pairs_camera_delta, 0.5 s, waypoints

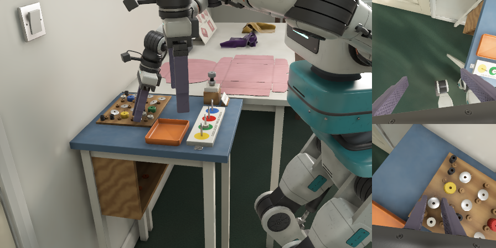R -167 -30 1271, -28 87 39, -20 -46 87, 34. L -14 -66 810, 4 89 45, -12 -44 89, 128. Base. Camera 561, -4 -89 -45

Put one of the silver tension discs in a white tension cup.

R: position x=+0 y=-10 z=-5 rotation rx=+0.0 ry=+0.2 rz=+0.1 grip=-14 | base forward=+0 left=+0 turn_left=+0.0
